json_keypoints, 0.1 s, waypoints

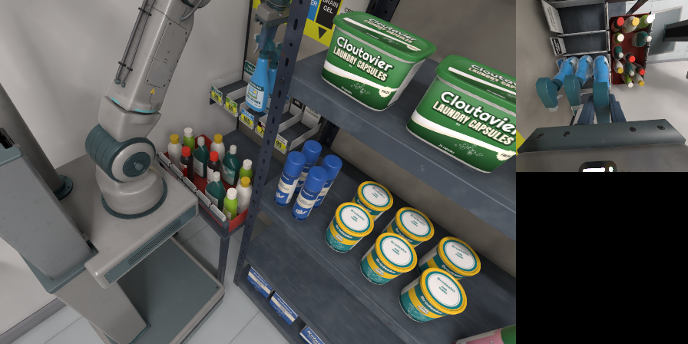R 622 43 612, 2 14 -99, -100 9 0, 24. Base. Camera -126 -469 1000, 58 34 -75, 63 -77 14
{"arm": {"points": [620.6, 25.8, 730.4, 644.3, 40.7, 611.7, 600.6, 44.8, 611.6]}, "base": [0.0, 0.0, 0.000]}

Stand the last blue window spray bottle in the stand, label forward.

{"arm": {"points": [621.6, 25.7, 711.4, 633.6, 41.8, 592.7, 613.7, 43.7, 592.6]}, "base": [-0.2, 0.0, 0.000]}
